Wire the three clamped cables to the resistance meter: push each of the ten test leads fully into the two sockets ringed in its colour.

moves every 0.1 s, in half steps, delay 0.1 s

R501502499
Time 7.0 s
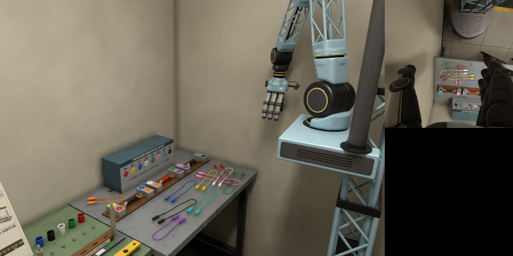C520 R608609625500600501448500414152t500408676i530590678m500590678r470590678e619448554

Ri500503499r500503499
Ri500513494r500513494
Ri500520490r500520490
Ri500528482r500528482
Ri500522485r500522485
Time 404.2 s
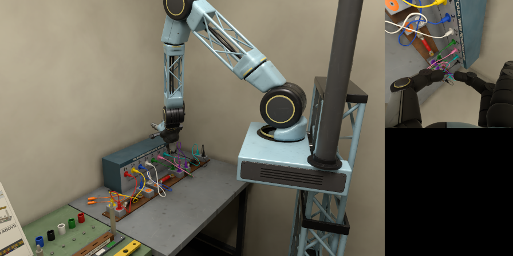C520 R468649613483575564460435565020t500477658i530623659m500520660r470624657e492487539

R465498483497480470500
R467498481497480473500
R468498483497478476500
R471500486497478476500
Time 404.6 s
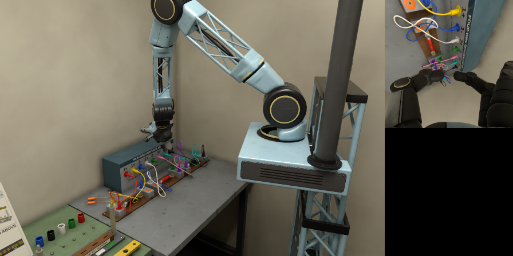C520 R460649608489580560435449557020t500477658i530623659m500520660r470624657e483490521

R469498487497478476500
R465498483497478476500
R457498479492468470500
R446498473488458463500
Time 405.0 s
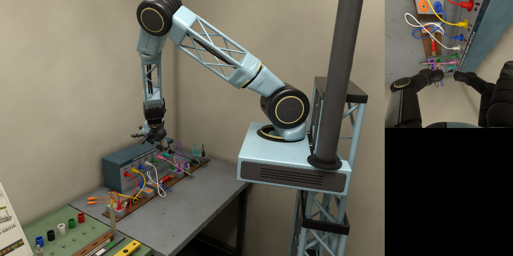C520 R454649605494583556419464545020t500477658i530623659m500520660r470624657e474498501

R438498470487452458500
R430502464484442455500
R423504462478434455500
R420510462474432456500
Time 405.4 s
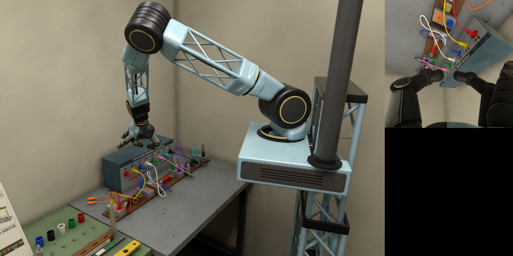C520 R441649598501589546401494514020t500477658i530623659m500520660r470624657e468509486

R420518465474430462500e491512546
R418530469470428467500e491514568
R421542475469428474500e490518587
R424554482467426479500e492524602
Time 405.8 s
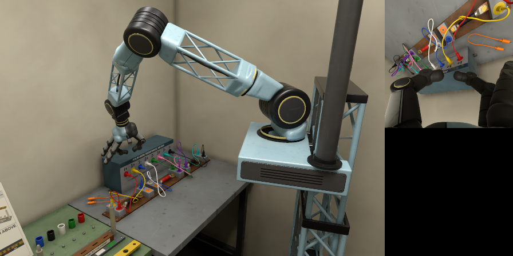C520 R426652590508594534407519468020t500477658i530623659m500520660r470624657e466512494

R429564484467426484500e492534610
R428570486466428493500e494544613
R428572489467428500500
R430576491469430504500
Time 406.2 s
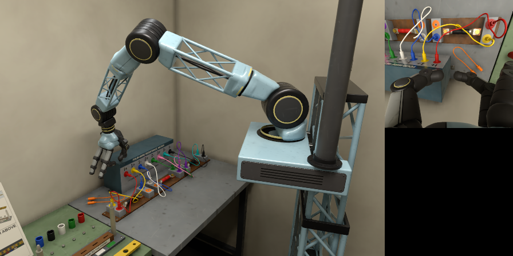C520 R409665585510598515447518417020t500477658i530623659m500520660r470624657e463520514

R428580489471432510500
R426582486475436517500
R428582486480442523500e507576585
R433576488486450526500e508572568
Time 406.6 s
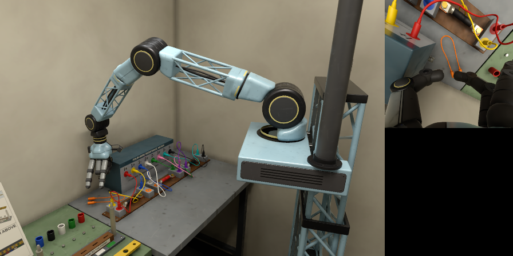C520 R394681583503600499495499400020t500477658i530623659m500520660r470624657e463536536

R445570490490462525500
R468562494495478518500
R487548498497490511500
R496524498498498507500
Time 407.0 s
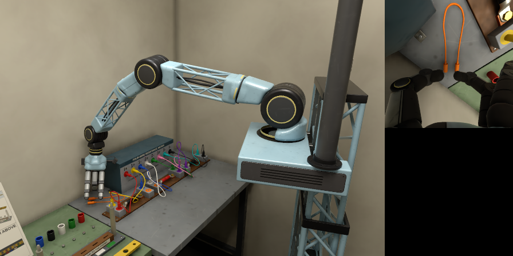C520 R383695581492599491523493403020t500477658i530623659m500520660r470624657e464550546

hold
hold
hold
hold
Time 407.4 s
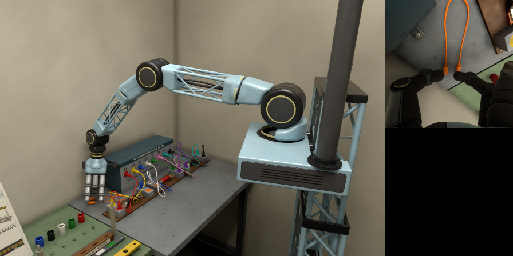C520 R382699581488599490526493404020t500477658i530623659m500520660r470624657e464552548

hold
hold
R497498500
hold
hold
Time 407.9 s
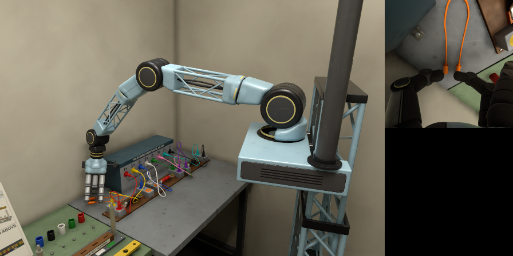C520 R382699581488599490525493404020t500477658i530623659m500520660r470624657e464552548

hold
R501518504
R503538506500498500500
R503550506
R501544504
